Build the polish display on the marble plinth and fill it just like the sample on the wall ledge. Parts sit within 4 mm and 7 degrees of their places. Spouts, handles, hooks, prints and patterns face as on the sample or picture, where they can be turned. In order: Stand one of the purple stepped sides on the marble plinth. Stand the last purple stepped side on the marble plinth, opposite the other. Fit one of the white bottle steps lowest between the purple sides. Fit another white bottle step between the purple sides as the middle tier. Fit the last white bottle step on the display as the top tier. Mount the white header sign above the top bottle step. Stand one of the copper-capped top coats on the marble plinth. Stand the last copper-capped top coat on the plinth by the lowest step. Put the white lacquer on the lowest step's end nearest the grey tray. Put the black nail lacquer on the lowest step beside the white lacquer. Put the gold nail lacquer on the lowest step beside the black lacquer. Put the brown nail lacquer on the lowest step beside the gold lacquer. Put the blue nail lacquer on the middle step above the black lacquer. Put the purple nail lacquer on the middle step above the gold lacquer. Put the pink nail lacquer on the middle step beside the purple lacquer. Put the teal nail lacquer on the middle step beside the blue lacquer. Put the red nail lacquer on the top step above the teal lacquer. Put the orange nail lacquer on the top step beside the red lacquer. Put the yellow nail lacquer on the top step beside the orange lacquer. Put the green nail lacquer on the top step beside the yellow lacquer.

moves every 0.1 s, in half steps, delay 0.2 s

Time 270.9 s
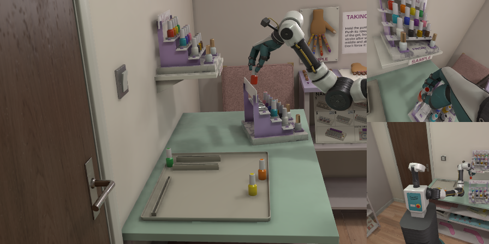C518 R566587691465593490460495592010t515534624i524559626m506559625r490542556l478542551e636608655

R528570519497512490500
R520586512498508492500
R512584505
R507568501499502498500
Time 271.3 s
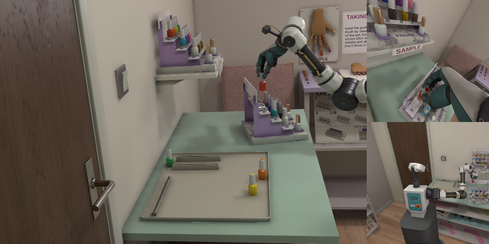C518 R572600695471595491469500595010t515534624i524559626m506559625r490542556l478542551e646614661

R504544498
R503524496
R501508497
R501500497
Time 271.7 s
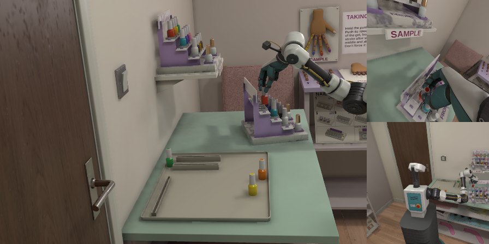C518 R572611696471595490470500595010t515534624i524559626m506559625r490542556l478542551e654618664

hold
hold
R504496498
hold
hold
